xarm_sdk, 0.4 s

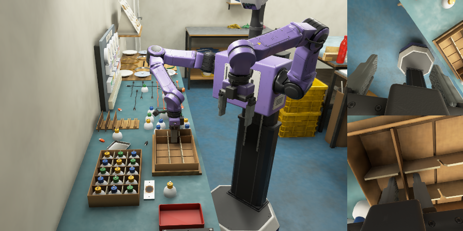R 424 -155 40, 0 0 -100, 66 75 0, 29. L 536 243 338, 0 0 -100, 0 -100 0, 94. Base. Camera 1312 730 778, -63 -64 -44, -71 70 1
right.set_servo_cartesian([424.2, -155.1, 40.4, 180.0, 0.0, 138.7])
right.set_gripper_position(259)
left.set_servo_cartesian([535.9, 242.8, 338.5, -180.0, 0.0, 0.0])
left.set_gripper_position(850)
base.move(0.0, 0.0, 0.0)

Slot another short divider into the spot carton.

right.set_servo_cartesian([424.5, -158.6, 83.1, 179.9, -0.1, 138.7])
left.set_servo_cartesian([535.8, 242.8, 338.4, -180.0, 0.0, 0.0])
